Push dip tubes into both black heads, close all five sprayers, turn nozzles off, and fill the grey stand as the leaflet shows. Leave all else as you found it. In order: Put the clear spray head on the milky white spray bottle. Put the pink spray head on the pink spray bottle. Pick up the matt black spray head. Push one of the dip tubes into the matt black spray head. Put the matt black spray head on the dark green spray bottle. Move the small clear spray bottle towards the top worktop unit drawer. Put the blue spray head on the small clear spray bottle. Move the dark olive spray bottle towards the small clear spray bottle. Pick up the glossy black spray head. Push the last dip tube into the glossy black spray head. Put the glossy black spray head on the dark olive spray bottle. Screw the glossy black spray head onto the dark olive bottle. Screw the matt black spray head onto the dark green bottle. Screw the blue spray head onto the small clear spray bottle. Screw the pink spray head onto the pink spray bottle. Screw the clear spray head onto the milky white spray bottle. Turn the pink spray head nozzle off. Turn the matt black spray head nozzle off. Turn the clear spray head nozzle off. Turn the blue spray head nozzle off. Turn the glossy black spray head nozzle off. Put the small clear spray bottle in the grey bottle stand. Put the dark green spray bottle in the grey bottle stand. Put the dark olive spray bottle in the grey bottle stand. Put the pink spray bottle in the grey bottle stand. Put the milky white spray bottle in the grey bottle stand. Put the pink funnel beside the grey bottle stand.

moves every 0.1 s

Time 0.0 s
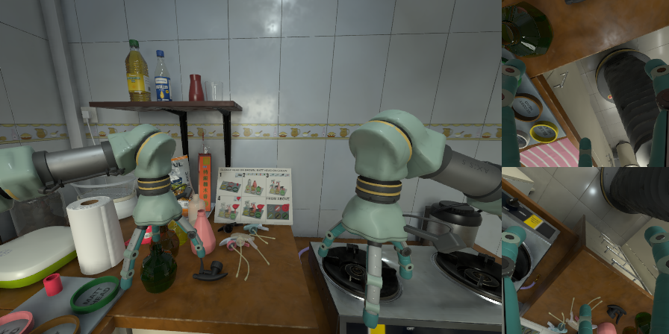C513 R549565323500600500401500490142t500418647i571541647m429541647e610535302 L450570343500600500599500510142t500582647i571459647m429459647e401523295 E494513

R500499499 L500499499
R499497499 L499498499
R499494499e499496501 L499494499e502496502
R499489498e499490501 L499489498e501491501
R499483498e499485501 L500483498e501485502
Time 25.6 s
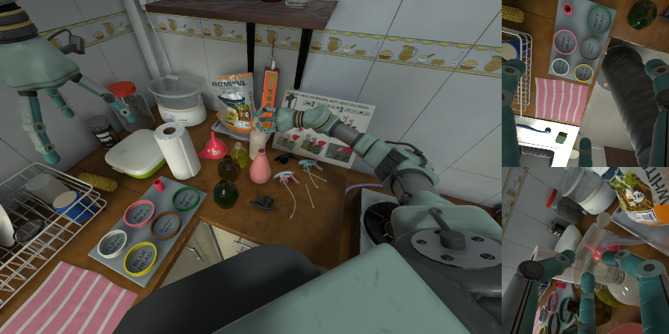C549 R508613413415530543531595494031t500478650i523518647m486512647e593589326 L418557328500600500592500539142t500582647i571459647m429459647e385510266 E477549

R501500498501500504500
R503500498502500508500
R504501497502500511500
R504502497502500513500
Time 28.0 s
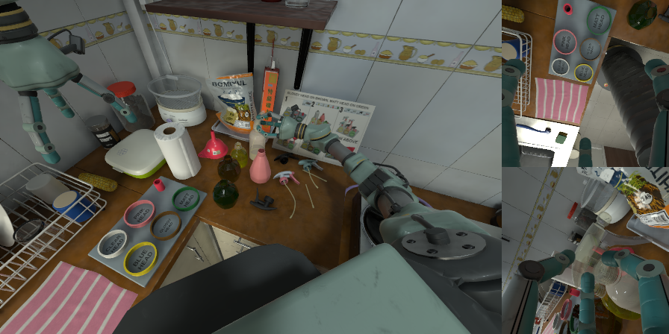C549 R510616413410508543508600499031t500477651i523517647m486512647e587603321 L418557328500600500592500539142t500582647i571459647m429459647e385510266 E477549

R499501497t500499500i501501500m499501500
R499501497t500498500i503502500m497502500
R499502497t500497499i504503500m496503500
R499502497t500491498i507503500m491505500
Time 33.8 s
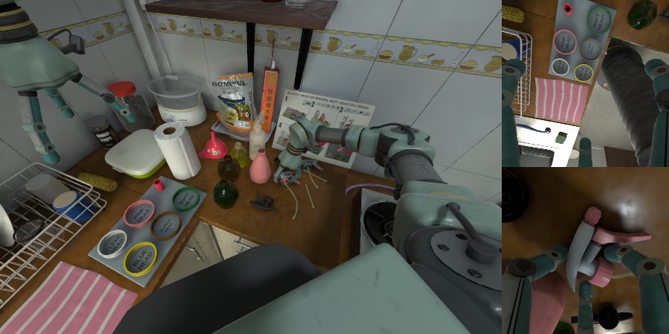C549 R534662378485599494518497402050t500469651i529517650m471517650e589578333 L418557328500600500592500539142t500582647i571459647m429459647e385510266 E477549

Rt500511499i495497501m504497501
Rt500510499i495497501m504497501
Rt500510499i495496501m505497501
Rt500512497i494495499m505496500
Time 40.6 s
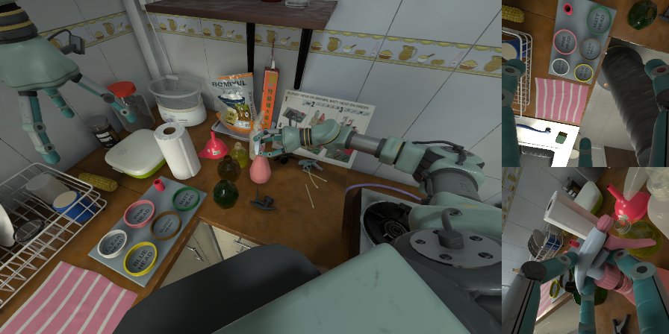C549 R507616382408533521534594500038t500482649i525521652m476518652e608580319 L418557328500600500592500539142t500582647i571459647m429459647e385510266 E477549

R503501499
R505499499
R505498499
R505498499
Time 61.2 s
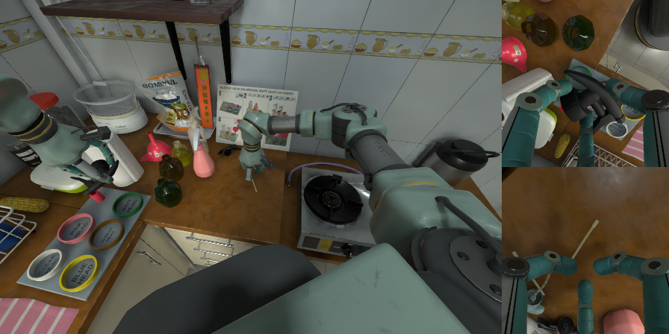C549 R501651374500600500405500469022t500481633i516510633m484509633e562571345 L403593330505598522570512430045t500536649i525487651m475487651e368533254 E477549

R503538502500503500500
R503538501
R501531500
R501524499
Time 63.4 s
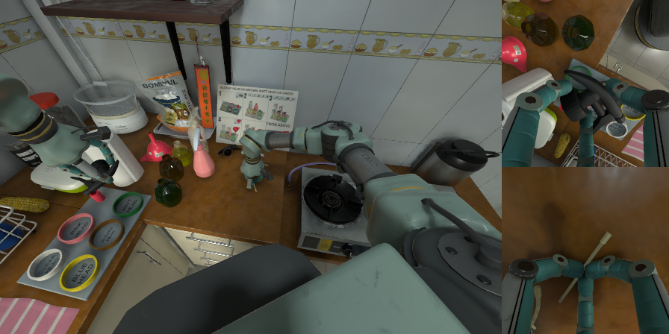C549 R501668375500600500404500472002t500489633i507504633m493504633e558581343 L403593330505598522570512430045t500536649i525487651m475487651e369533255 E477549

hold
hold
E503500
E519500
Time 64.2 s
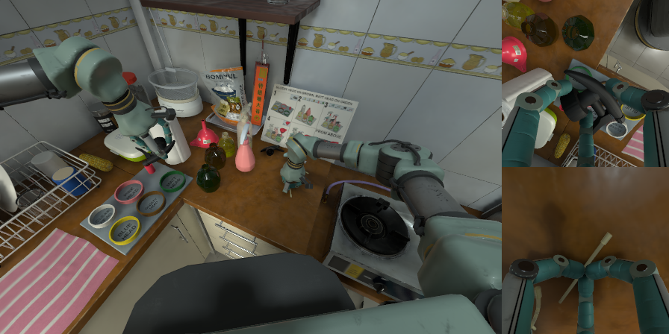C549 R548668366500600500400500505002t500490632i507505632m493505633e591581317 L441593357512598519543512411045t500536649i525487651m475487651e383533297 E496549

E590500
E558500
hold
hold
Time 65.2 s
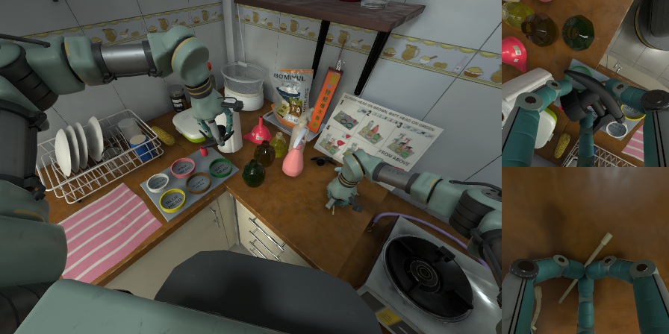C549 R582668349500600500405500531002t500490632i507505633m493505633e610581290 L476593367516598515519512403045t500536649i525487651m475487651e404533324 E511549

R500484498
R500478499
R499471498
R497465498501498502500
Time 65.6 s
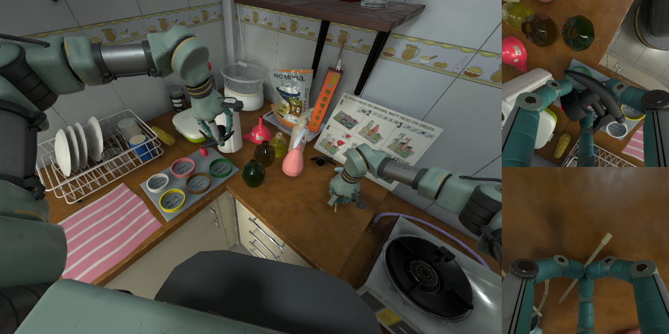C549 R582662349500600500405500531002t500490632i507505633m493505633e612577290 L475593367516598515519512403045t500536649i525487651m475487651e404533324 E511549

R490462496504492508500
R483462494508485515500
R478465492511479519500
R476467492514477521500
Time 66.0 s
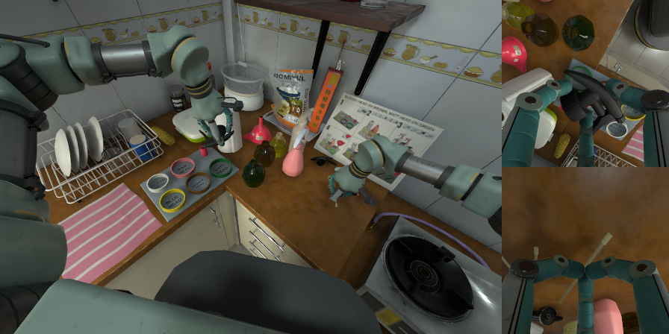C549 R575648347483598508402482513002t500490632i507505633m493505633e619573284 L475593367516598515519512403045t500536649i525487651m475487651e404533324 E511549

R474469492516477521500
R474470492518477521500
R473470492519478520500
R473470492521478520500e514508476
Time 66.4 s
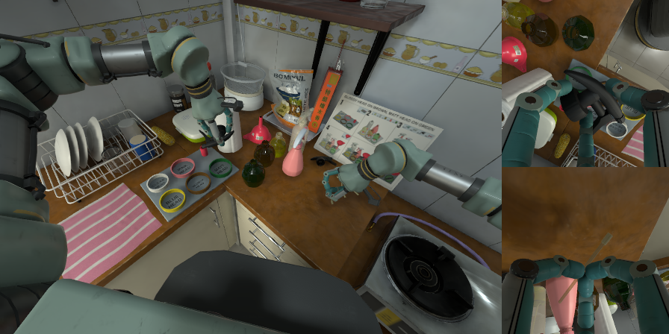C549 R566638346457588519410460482002t500490632i507505633m493505633e626575275 L475593367516598515519512403045t500536649i525487651m475487651e404533324 E511549

R473471492522479519500
R473471492524480519500
R473471492525482518500
R472471491526483517500
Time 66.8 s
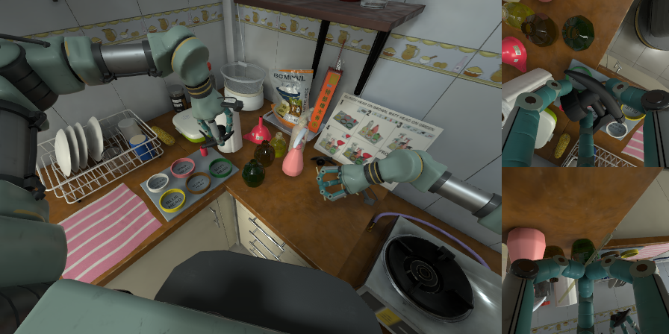C549 R556628344435570528427453450002t500490632i507505633m493505633e630578267 L475593367516598515519512403045t500536649i525487651m475487651e404533324 E511549

R473471492527484517500
R472472492529486516500
R472472492530487516500
R472472492531489515500
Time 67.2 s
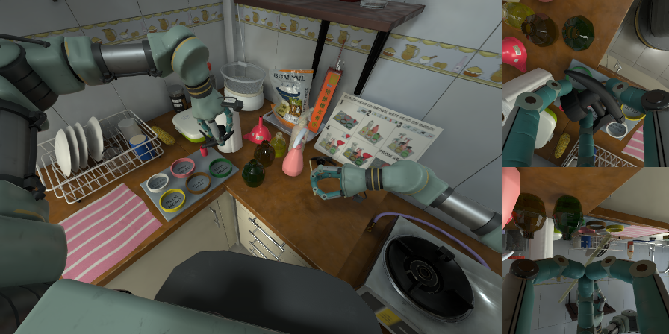C549 R546618341418546535446462425002t500490632i507505633m493505633e630586260 L475593367516598515519512403045t500536649i525487651m475487651e404533325 E511549

R472472492531491515500
R472472492532493515500
R471472492532494515500
R471473494531496514500
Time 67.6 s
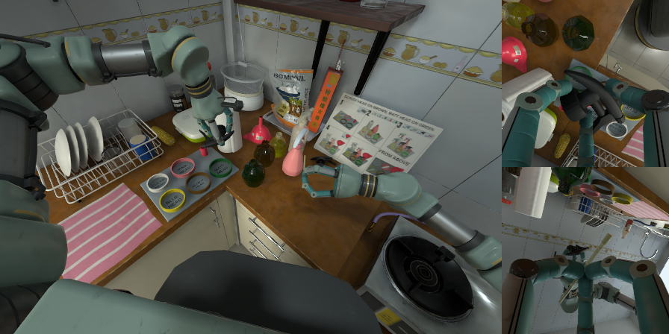C549 R536608339410517539458484410002t500490632i507505633m493505633e626598255 L475593367516598515519512403045t500536649i525487651m475487651e404533325 E511549

R468477498526498511500
R466484504519499508500
R465490509
R467495511
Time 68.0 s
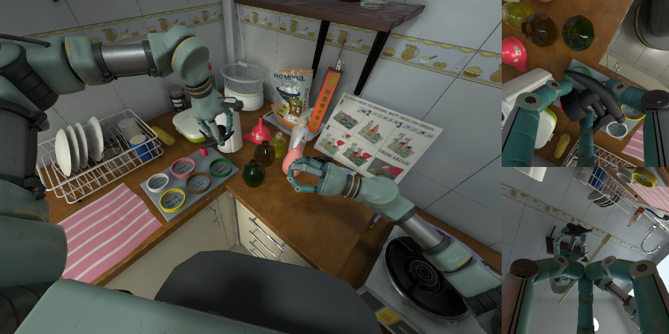C549 R525603341408501540460500408002t500490632i507505633m493505633e617609257 L476593367516598515519512403045t500536649i525487651m475487651e404533325 E511549

R477497507502500501500
R488498503
hold
hold
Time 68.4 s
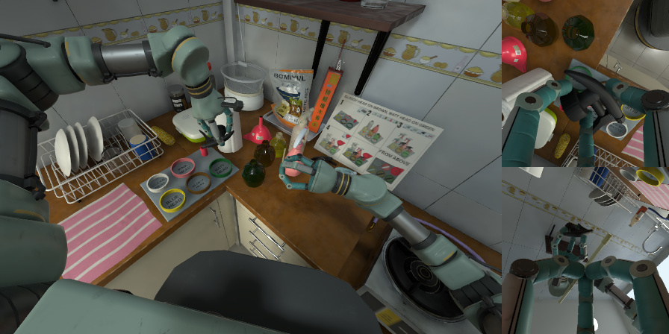C549 R521603343408500540460500408002t500490632i507505633m493505633e614610260 L476593367516598515519512403045t500536649i525487651m475487651e404533324 E511549

R500499498
hold
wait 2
R500500499
hold
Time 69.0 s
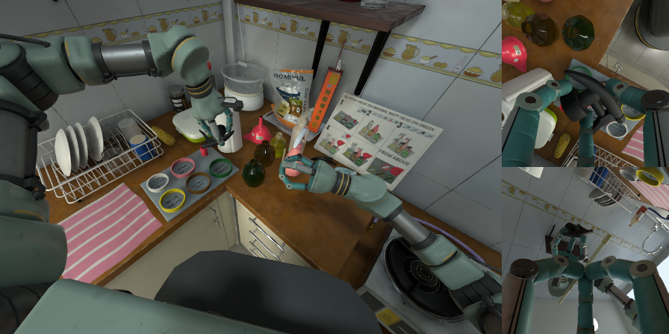C549 R521603343408500540460500408002t500490632i507505633m493505633e614610260 L476593367516598515519512403045t500536649i525487651m475487651e404533324 E511549

hold
hold
L508496494498493491500
L515493490495487481500
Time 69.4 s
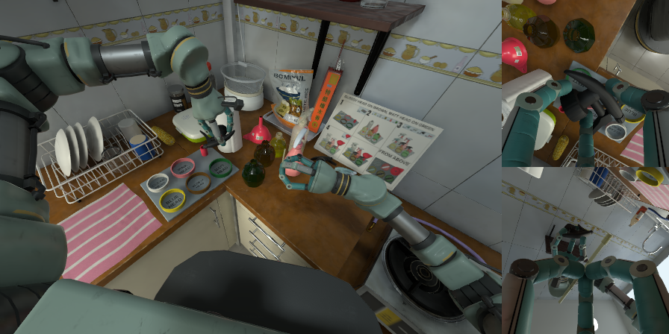C549 R521603343408500540460500408002t500490632i507505633m493505633e613611261 L476593367518597515521511403045t500536649i525487651m475487651e403533324 E511549

L521491486492482474500
L522490485490481471500
L523490485488482471500
L523491485486483471500
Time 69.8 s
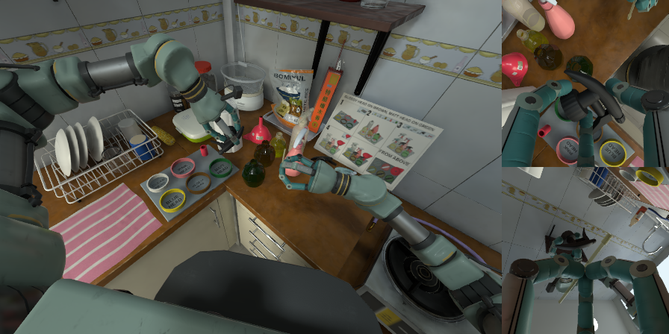C549 R521603343408500540460500408002t500490632i507505633m493505633e614611261 L486589362548587511543488411045t500536649i525487651m475487651e397542322 E511549

L524491486484484471500
R501499499 L524491486483485472500
L524491486481486472500
L524491485480487472500
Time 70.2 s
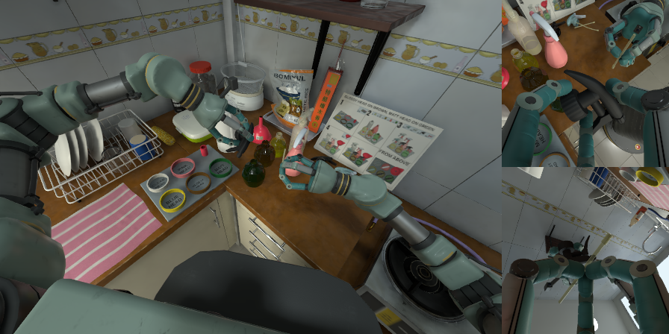C549 R521603343408500540460500408002t500490632i507505633m493505633e614611260 L494586357572569505548455425045t500536649i525487651m475487651e392553319 E511549

L524491485479489473500
L524491485478490473500
L525491486477492473500
L525492485476493474500
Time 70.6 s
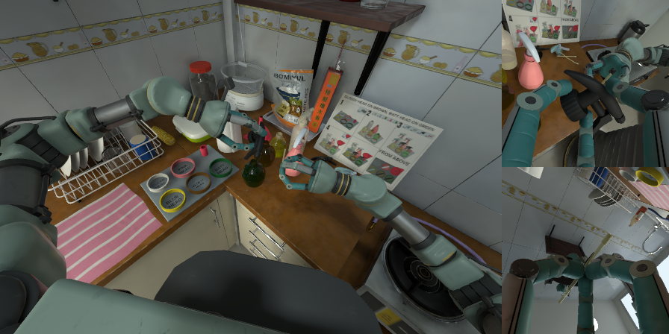C549 R521603343408500540460500408002t500490632i507505633m493505633e614611261 L502583353588548500539428443045t500536649i525487651m475487651e391565317 E511549

L526492485475495474500
L525492485474497475500
L526492485474499475500
L526493485474500475500
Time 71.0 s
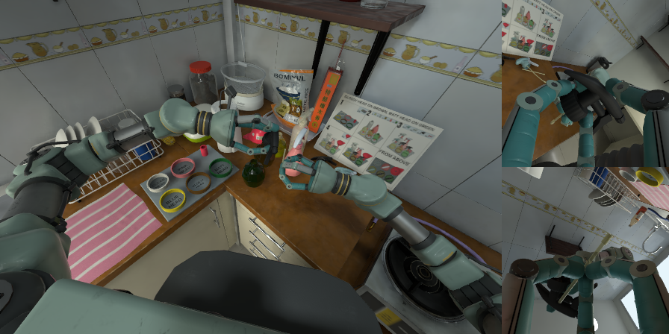C549 R521603343408500540460500408002t500490632i507505633m493505633e614611261 L512580348599516494513405473045t500536649i525487651m475487651e394579315 E511549

L526493485473502475500
L525493486474503477500
L517494490482503484500
L509496494491502491500
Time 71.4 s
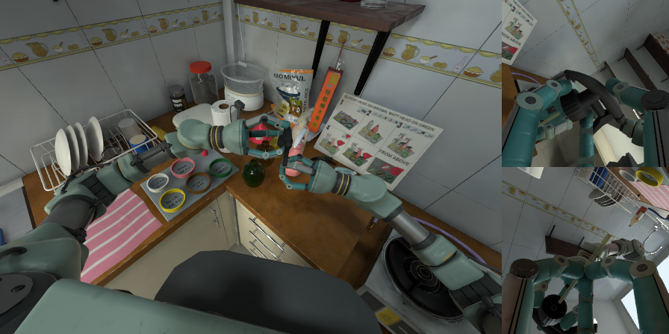C549 R521603343408500540460500408002t500490632i507505633m493505633e613611261 L519577344599490490490401499045t500536649i525487651m475487651e402595313 E511549

hold
hold
hold
R500496499
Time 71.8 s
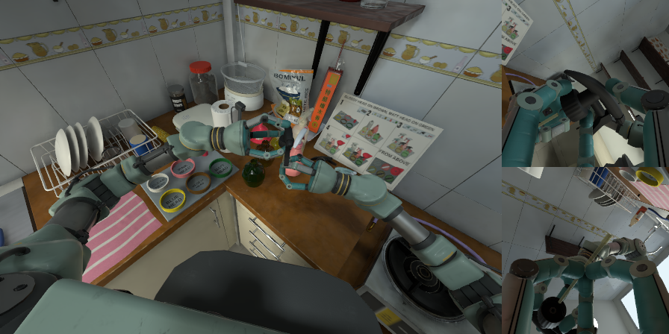C549 R521603343408500540460500408002t500490632i507505633m493505633e613611261 L520577344599488490488401501045t500536649i525487651m475487651e403598312 E511549

R500493499
R500491500501500499500
R500491500
R500491500502500499500
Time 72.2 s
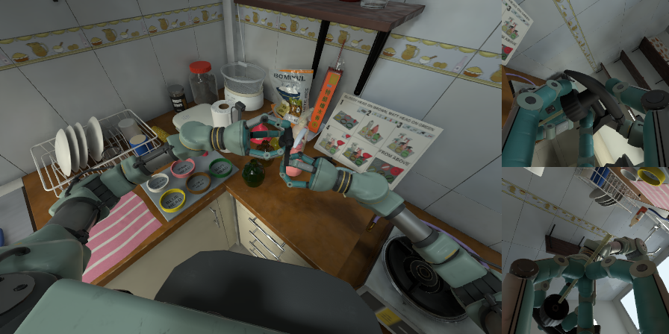C549 R521601343408500540460501408002t500490632i507505633m493505633e614609261 L520577344599488490488401501045t500536649i525487651m475487651e403598312 E511549

R500491499
R500491499
R500492499
R499493499
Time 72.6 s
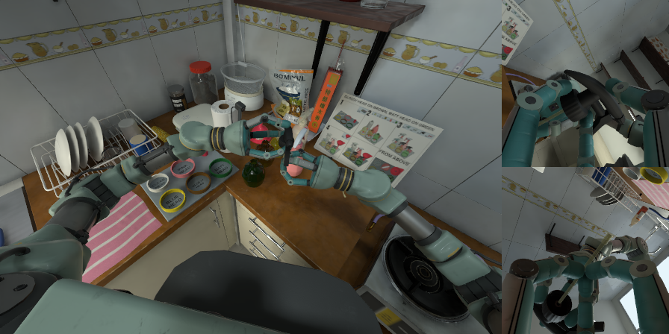C549 R521599343408500540460502408002t500490632i507505633m493505633e615608262 L520577344599488490488401501045t500536649i525487651m475487651e403598312 E511549

R499493499
R499492499
R500491499
R500490498
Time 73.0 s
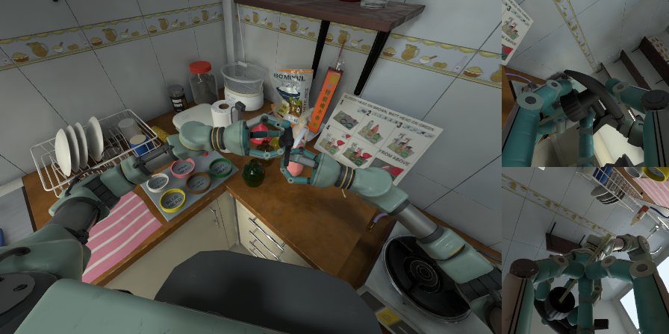C549 R521596344408500540460502408002t500490632i507505633m493505633e616607263 L520577344599488490488401501045t500536649i525487651m475487651e403598312 E511549

R500490498
hold
hold
R500499499
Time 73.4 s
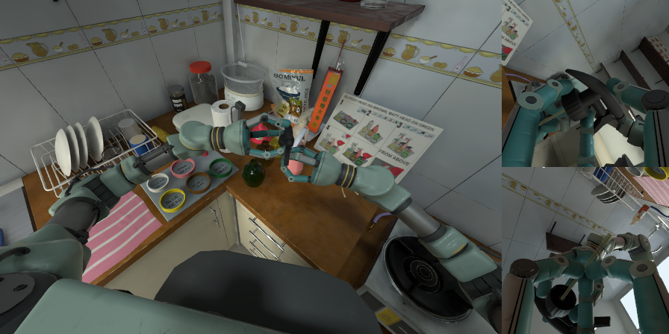C549 R521595343408500540460502408002t500490632i507505633m493505633e616605264 L520577344599488490488401501045t500537649i525488651m475488651e403598312 E511549

R500501499
R500503499
R499504498
hold
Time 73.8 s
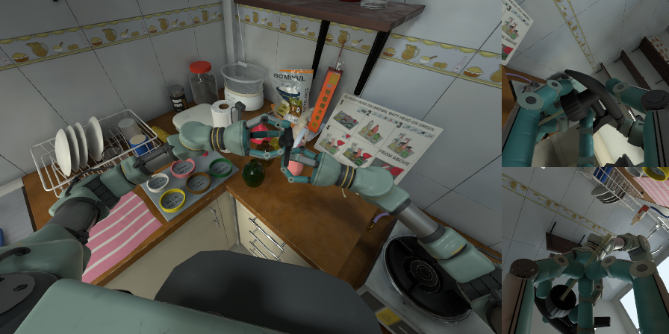C549 R521596343408500540460503408002t500490632i507505633m493505633e616606263 L520577344599488490488401501045t500536649i525487651m475486651e403598312 E511549

hold
R500500499
hold
Lm506503498
Li494503498
